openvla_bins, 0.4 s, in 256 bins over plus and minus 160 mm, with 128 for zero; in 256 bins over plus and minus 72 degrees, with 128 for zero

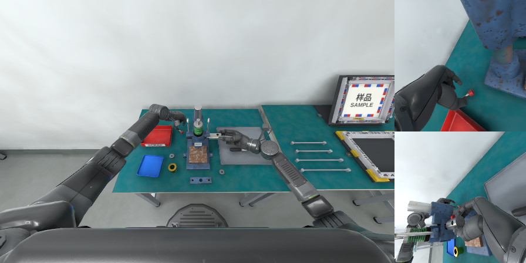R 114 23 654, -100 0 0, 0 -43 90, 23, tips 14 27 124, 24 64 126, 6 66 125, -10 40 59, -21 40 53. L -104 -31 823, 0 61 79, -64 61 -47, 20, tips 15 -22 125, 15 -71 126, 6 -43 74, -10 -41 66, -22 -39 59. Base. Head 0 52. Camera 1444, 0 -61 -79

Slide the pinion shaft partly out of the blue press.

129 128 128 128 128 128 21 129 129 128 128 128 128 127 127 127 128 129 128 128 129 127 128 128 128 128 128 128 53 128 128 128 128 128 128 128 128 128 128 128 128 128 128 128 128 128 128 128 128
